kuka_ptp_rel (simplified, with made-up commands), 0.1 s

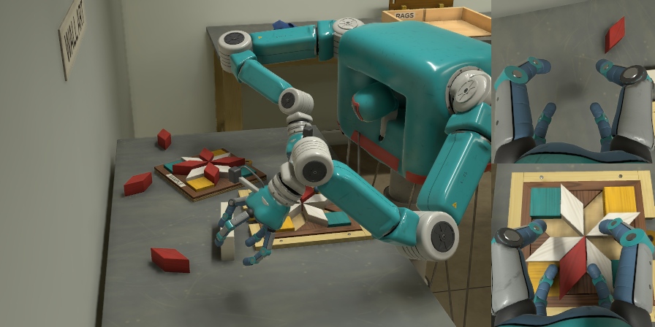R joints 80 40 -90 130 -134 45 0, 313 27 64, 14 63 -76, 57 -69 -46, 75, tips 0 -50 123, 49 0 123, 0 39 124, -41 0 124. L joints 39 29 3 97 -139 94 -52, 597 311 136, 58 -27 -77, 20 -87 46, 75, tips 0 45 123, 44 0 123, 0 -44 123, -44 0 123. Torso joints 434. Base. Camera 929 1269 759, -31 -85 -42, -93 35 -2

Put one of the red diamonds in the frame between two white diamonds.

R: PTP_REL {A1 0.38, A2 0.09, A3 -0.25, A4 0.05, A5 0.04, A6 -0.25, A7 0.25}
R: GRIP(86.5)
R: SET_thumb({thumb_x 0.0, thumb_y 1.1, thumb_z 0.0})
R: SET_middle({middle_x 0.0, middle_y 1.4, middle_z -0.3})
L: PTP_REL {A1 -0.08, A2 -0.03, A3 -0.02, A4 -0.04, A5 -0.03, A6 -0.10, A7 -0.04}
L: GRIP(76.2)
